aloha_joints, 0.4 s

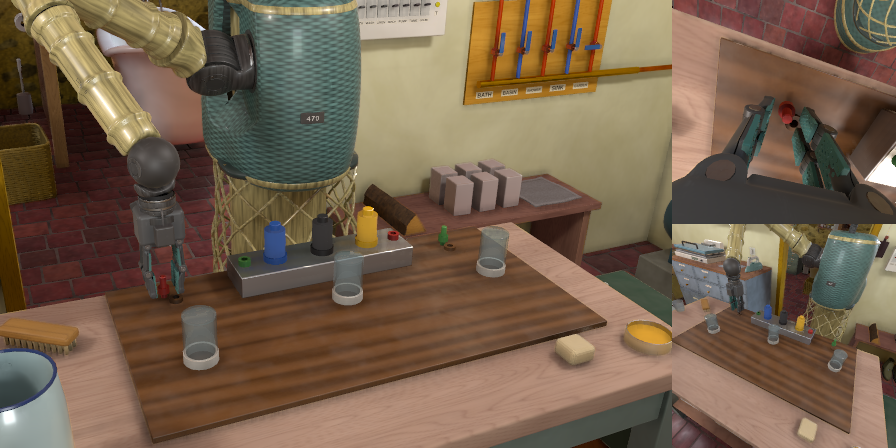R joints 142 48 14 112 -66 -52 27, 660 -422 52, 0 1 -100, -10 99 1, 36. Torso joints 623. Camera 1878 -522 731, -85 30 -42, 32 95 3
[2.481, 0.842, 0.244, 1.949, -1.148, -0.901, 0.463, 0.32, 0.623]

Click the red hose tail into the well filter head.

[2.467, 0.841, 0.242, 1.951, -1.159, -0.885, 0.472, 0.32, 0.623]
